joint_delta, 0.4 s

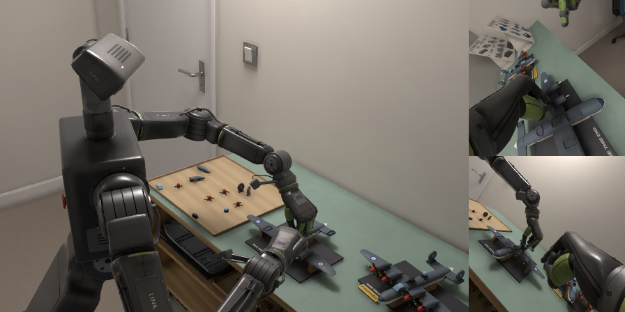R joints 3 51 -19 126 65 -25 -14, 440 -136 159, 45 47 -76, 55 53 65, 0, tips 21 44 80, 18 48 124, 6 44 74, -10 40 66, -22 38 59. L joints 75 26 -90 80 90 -44 -20, 533 8 81, 1 -2 -100, -35 93 -2, 0, tips 15 -40 124, 17 -51 126, 6 -44 68, -10 -40 61, -21 -39 55. Torso joints 459. Base. Camera -28 -1123 969, 28 85 -45, 95 -31 1

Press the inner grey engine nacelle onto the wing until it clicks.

R501500499499501500500500t500500500i499500500m500500501r500500500l500500500 L488498499492497507492500t500496498i501503498m500500499r500499500l500500500 B500500500
